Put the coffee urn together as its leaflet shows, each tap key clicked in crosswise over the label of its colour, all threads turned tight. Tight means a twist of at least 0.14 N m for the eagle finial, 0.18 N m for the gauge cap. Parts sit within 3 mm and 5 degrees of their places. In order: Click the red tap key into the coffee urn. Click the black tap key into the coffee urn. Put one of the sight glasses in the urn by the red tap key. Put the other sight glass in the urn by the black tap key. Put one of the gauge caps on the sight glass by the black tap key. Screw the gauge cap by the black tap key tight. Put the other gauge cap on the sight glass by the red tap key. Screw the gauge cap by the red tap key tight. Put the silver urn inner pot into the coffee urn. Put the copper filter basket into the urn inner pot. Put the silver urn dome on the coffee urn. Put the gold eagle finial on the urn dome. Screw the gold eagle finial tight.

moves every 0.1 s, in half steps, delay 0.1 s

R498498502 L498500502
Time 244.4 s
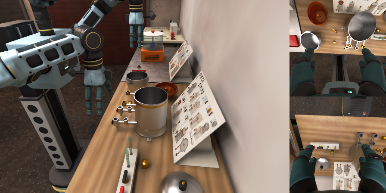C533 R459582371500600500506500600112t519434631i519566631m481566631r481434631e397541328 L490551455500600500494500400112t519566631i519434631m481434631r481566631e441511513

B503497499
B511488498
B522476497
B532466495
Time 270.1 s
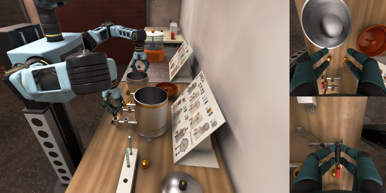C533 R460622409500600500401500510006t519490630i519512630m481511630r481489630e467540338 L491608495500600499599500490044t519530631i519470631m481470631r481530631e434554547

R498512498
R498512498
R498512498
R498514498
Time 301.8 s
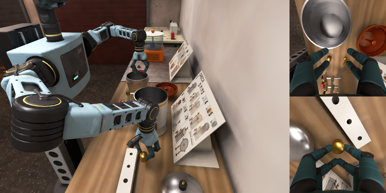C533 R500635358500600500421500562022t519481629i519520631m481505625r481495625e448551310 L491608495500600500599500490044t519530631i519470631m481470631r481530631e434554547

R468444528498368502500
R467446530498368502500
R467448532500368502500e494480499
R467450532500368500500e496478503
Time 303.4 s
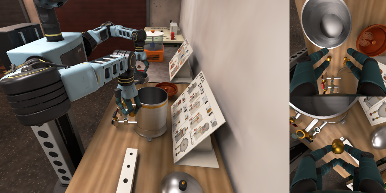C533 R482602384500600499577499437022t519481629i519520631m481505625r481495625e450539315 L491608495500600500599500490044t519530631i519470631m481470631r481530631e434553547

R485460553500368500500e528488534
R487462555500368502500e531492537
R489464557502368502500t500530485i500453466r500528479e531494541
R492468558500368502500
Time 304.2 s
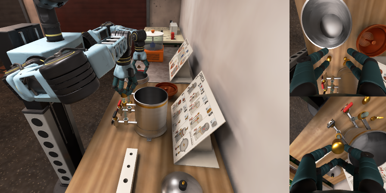C533 R478591403500600499566501575022t519481630i519520631m481505625r481495625e461537329 L491608495500600500599500490044t519530631i519470631m481470631r481530631e434553547

R496512511502450500500
R496510503
hold
R498500498500498500500
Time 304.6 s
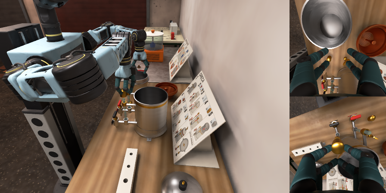C533 R478593407500600500536500593022t519481630i519520631m481505625r481495625e464539331 L491608495500600499599500490044t519530631i519470631m481470631r481530631e434553547

hold
hold
R497514492508500497500e490504479
R496528487517500491500
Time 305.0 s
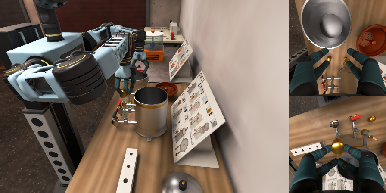C533 R478593407500600499535500594022t519481630i519520631m481505625r481495625e464540332 L491608495500600499599500490044t519530631i519470631m481470631r481530631e434554547

R493538485521500490500
R492538487521500490500
R494530491
R495522497508500497500
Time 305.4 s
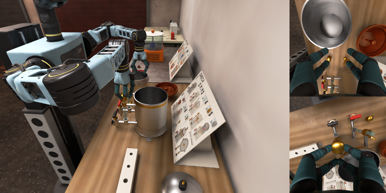C533 R478599405505599509535489593022t519481630i519520631m481505625r481495625e460543325 L491608495500600499599500490044t519530631i519470631m481470631r481530631e434553547

R498510502502500500500
R501506506498500502500
R501502508490500504500
R501502506485500507500
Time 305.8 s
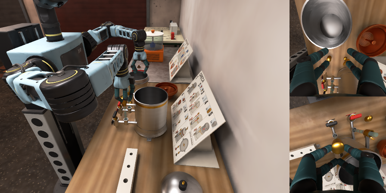C533 R478602405506599512535487593022t519481630i519520631m481505625r481495625e460545323 L491608495500600499599500490044t519530631i519470631m481470631r481530631e434553547

R501502504483500505500
R498504502485500505500
hold
hold
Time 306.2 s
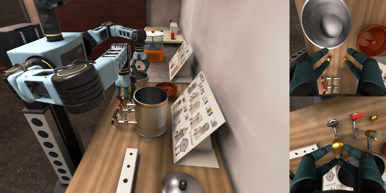C533 R478602406503600503535496594022t519481630i519520631m481505625r481495625e463543329 L491608495500600500599500490044t519530631i519470631m481470631r481530631e434553547

hold
R497500494500520500500
R494500491500542500500
R490500488500574500500
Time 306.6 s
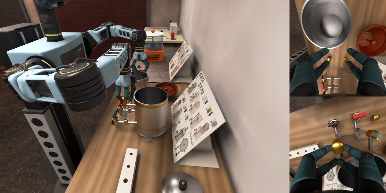C533 R478602406502600501537498593022t519481630i519520631m481505625r481495625e464543330 L491608495500600499599500490044t519530631i519470631m481470631r481530631e434553547

R487500486500598500500e493486497
R483500487500618500500e491478497
R480500487500632502500
R476500492500640502500
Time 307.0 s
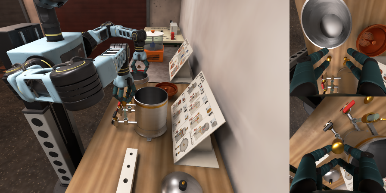C533 R477603404503600501578497563022t519481630i519520631m481505625r481495625e462541329 L491608495500600499599500490044t519530631i519470631m481470631r481530631e434553547

R475500496500642502500
R474500500498644500500e498474511
R475500506498644500500
R477500510500644500500
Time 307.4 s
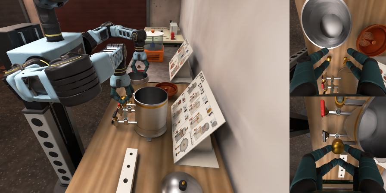C533 R473603403502600499599498486022t519481630i519520631m481505625r481495625e462538329 L491608495500600500599500490044t519530631i519470631m481470631r481530631e434554547

R480500514500642502500
R485500517502642502500e502476522
R489500520500642502500
R494500521500644500500t500530486i500453465
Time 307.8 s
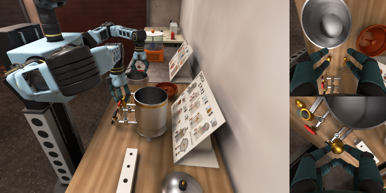C533 R470603405500600497556498417022t519481630i519520631m481505625r481495625e462534332 L491608495500600500599500490044t519530631i519470631m481470631r481530631e434554547

R498500523500644500500
R504500522502644500500e498474525
R507500519502644500500e496472523
R511500516502642500500e494470523
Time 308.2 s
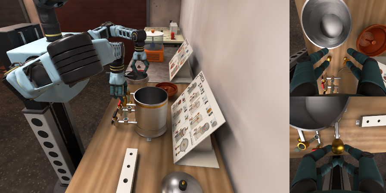C533 R469603409498600498475498403022t518481630i519520631m481505625r481495625e462529336 L491608495500600500599500490044t519530631i519470631m481470631r481530631e434553547

R515500514500642500500
R518500509500642500500
R521500506500644500500
R522500500500644498500
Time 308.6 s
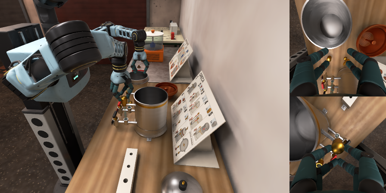C533 R472603412497600500411498454022t518481630i519520631m481505625r481495625e461524340 L491608495500600499599500490044t519530631i519470631m481470631r481530631e434553547

R522500496500644498500e484468515
R521500490500642498500e480464514
R518500487500642500500e476462512
R515500483500642500500
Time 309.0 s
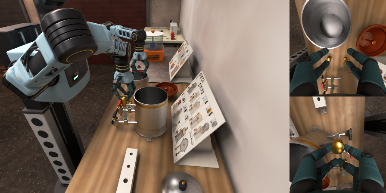C533 R476603412499600501407498536022t518481630i519520631m481505625r481495625e458519343 L491608495500600499599500490044t519530631i519470631m481470631r481530631e434553547

R511500480500640500500
R507500481500622498500
R503500483500596498500
R500500488500560498500
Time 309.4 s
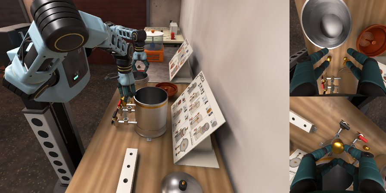C533 R478603410500600502462498592022t518481630i519520631m481505625r481495625e454513344 L491608495500600499599500490044t519530631i519470631m481470631r481530631e434553547

hold
hold
hold
hold
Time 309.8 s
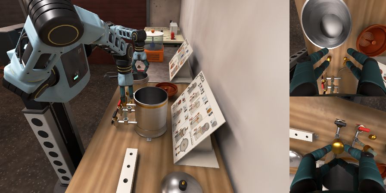C533 R478603408501600502487498599022t518481630i519520631m481505625r481495625e452510345 L491608495500600499599500490044t519530631i519470631m481470631r481530631e434553547

Rt500516494i500472487m500485491r500515491
R498500498500498500500t500499500i500499500m500499500r500499500
R498500498502494500500t500498500i500502500m500502500r500498500
R498500500502484500500t500496500i500504500m500504500r500497500
R496500503504462497500t500497500r500497500
R495498507505438493500r500498500
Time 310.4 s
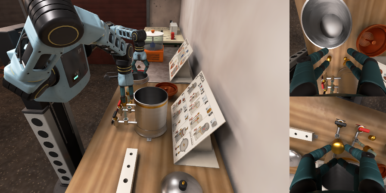C533 R478603408501600502484498599029t518478630i519523631m481507626r481492626e452511345 L491608495500600499599500490044t519530631i519470631m481470631r481530631e434553547

R490496512508406490500t500501500
R486494515508384490500t500501500m500508502r500492502
R482496513508368490500t500500501m500512504r500489504
R481496509507364491500m500512504r500489504
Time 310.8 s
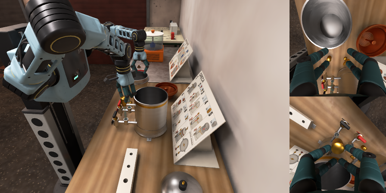C533 R477602410503600507440496580031t518477630i519524631m481510626r481489626e454514341 L491608495500600499599500490044t519530631i519470631m481470631r481530631e434554547

R479496508505362491500
R478496504503362491500r500496501e516538477
R478498500503360493500m500503501r500497501e517538481
R479498496502360498500t500499500e518538485
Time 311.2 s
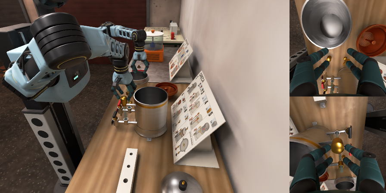C533 R474602412500599511401499512032t518476631i519524631m481521630r481479630e457522336 L491608495500600499599500490044t519530631i519470631m481470631r481530631e434554547

R480500491502360500500m500502501r500498501e518540489
R482500487500362500500
R483500485500362500500
R487498482500360500500m500501500r500499500
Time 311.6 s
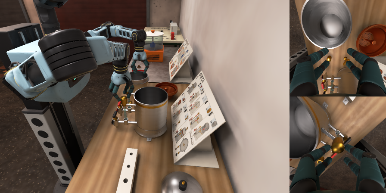C533 R471602411492599509423500436033t518475631i519524631m481524631r481477631e460528334 L491608495500600499599500490044t519530631i519470631m481470631r481530631e434553547

R490498479500360500500
R494500479500360500500e513524504
R498500478500362500500e511520504
R503500479500360500500e509516507
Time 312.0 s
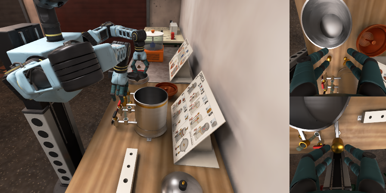C533 R469601408488599500495500400033t518475631i519524631m481524631r481476631e463533334 L491608495500600499599500490044t519530631i519470631m481470631r481530631e434553547

R505500481500360500500e509516505
R509500482500360500500e509518505
R512500486500362500500e507514503
R514500489500362500500
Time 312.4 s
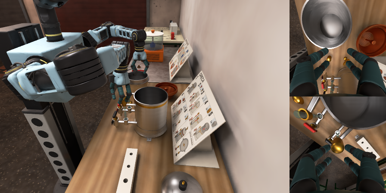C533 R471602405492599492569500428033t518475631i519524631m481524631r481476631e464536334 L491608495500600499599500490044t519530631i519470631m481470631r481530631e434553547

R517500493500360500500
R518498497500360500500
R518500499500360500500e502512498
R517498503500362500500e501512496
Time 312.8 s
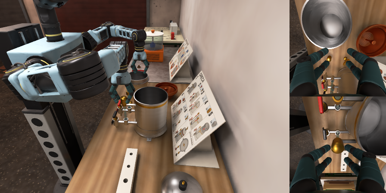C533 R474602404500599488600500502033t518475631i519524631m481524631r481476631e465539334 L491608495500600499599500490044t519530631i519470631m481470631r481530631e434554547

R515500507500362500500e501512494
R512500510500364500500e499510492
R508500513500374500500e499510492
R506498511500394498500
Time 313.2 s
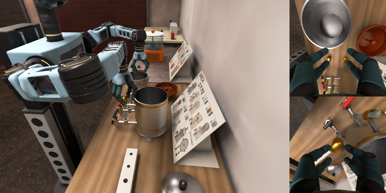C533 R477602405508599492568500574033t518475631i519524631m481524631r481476631e465541333 L491608495500600499599500490044t519530631i519470631m481470631r481530631e434553547

R501498508500430498500
hold
R498500500500488500500
hold
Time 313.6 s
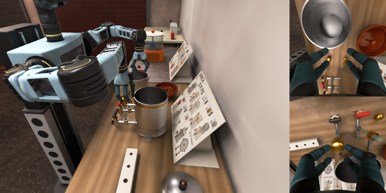C533 R478601407512599497525500597033t518475631i519524631m481524631r481476631e465542332 L491608495500600499599500490044t519530631i519470631m481470631r481530631e434554547

hold
hold
R497500496500502500500t500506500i500495500m500495500r500505500
R497500496500504500500
R497498496500510500500t500506500i500495500r500505500
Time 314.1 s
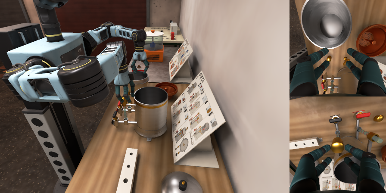C533 R478602407512599497524500597031t518476631i519524631m481524631r481476631e465542332 L491608495500600499599500490044t519530631i519470631m481470631r481530631e434554547

R497498494500520500500t500502499i500499499r500502500
R495498493500540500500t500513495i500480493m500483494r500517494
R494500491500564500500t500524489i500465482m500469484r500531483
R490500488500596500500t500527486i500459476m500465478r500535478
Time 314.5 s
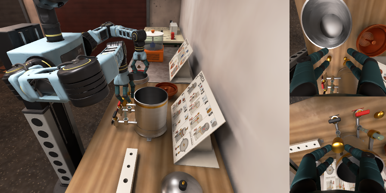C533 R478602406511599495535500594026t518480631i519522631m481517630r481483630e465542333 L491608495500600499599500490044t519530631i519470631m481470631r481530631e434554547

R485498486500624500500t500524488i500463479m500480487r500520487
R482496487500640500500t500522490i500467483m500485491r500515491e499482508
R480496489500646500500t500520492i500469485m500487493r500513493
R477496494500648500500t500519492i500470485m500488493r500512493
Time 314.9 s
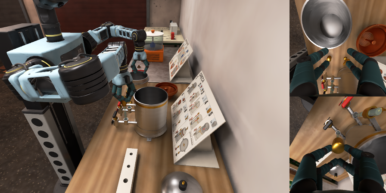C533 R476602404506599490584500554023t518481630i519521631m481505625r481495625e465541334 L491608495500600500599500490044t519530631i519470631m481470631r481530631e434554547

R477498498500648500500i500470486m500488494r500512494
R478498504500648500500t501518493i500471487m500489494r500511494e496486501
R479496506500648500500i500472487e494484499
R482496511500650500500e493482497
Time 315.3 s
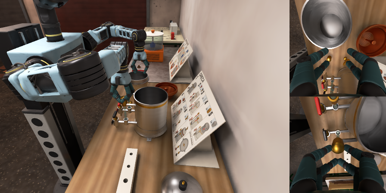C533 R472602404496599488596500471024t518481630i519521631m481506626r481495626e465538334 L491608495500600499599500490044t519530631i519470631m481470631r481530631e434554547

R484498513500650500500e493486495
R489498516500648500500t500518493m500490495r500510495e491482495
R493498517500648500500e489480494
R497498519500648500500e487476494
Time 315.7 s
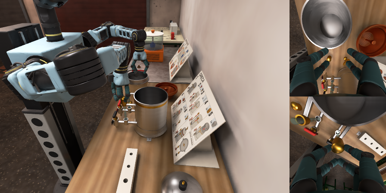C533 R469602406488599495539500408024t519481631i519521631m481506626r481495626e464536334 L491608495500600499599500490044t519530631i519470631m481470631r481530631e434553547

R501498518500648500500i500473488
R507498515500648498500
R509498515500648500500
R512498512500650500500
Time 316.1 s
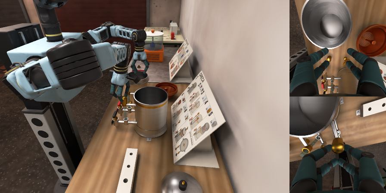C533 R470602410489599505456500410024t519481631i519521631m481506626r481494626e462531333 L491608495500600499599500490044t519530631i519470631m481470631r481530631e434553547

R515498507500650500500e481458505
R517498503500648500500e478452512
R518498499500648498500
R517498495500648500500
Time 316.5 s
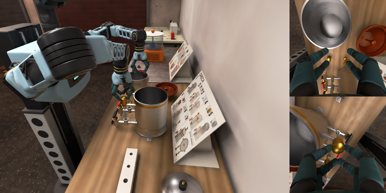C533 R473602412496599512403499477024t519481631i519521631m481506626r481494626e459525334 L491608495500600499599500490044t519530631i519470631m481470631r481530631e434553547

R517498491500648500500t500517494m500491495
R514498487500648500500
R511498484498646500500e473444541
R507498483498632500500
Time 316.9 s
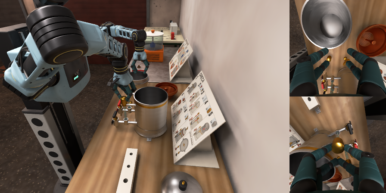C533 R477602411507599510419499559024t519481631i519521631m481506626r481495626e455517338 L491608495500600500599500490044t519530631i519470631m481470631r481530631e434554547

R504498485500610500500
R500498490500570500500t500517494r500509496
R499496494500536500500
R497498496t500517494i500475489m500492496
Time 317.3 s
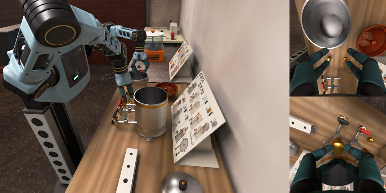C533 R478602409512599504474500596024t519480631i519520631m481506626r481494626e450510344 L491608495500600499599500490044t519530631i519470631m481470631r481530631e434554547

Rt500516494r500508496
hold
Rm500493496
hold
R498498498500498500500t500512496i500481493m500494497r500506497
R498498498500496500500t500504499i500493498m500498499r500502499
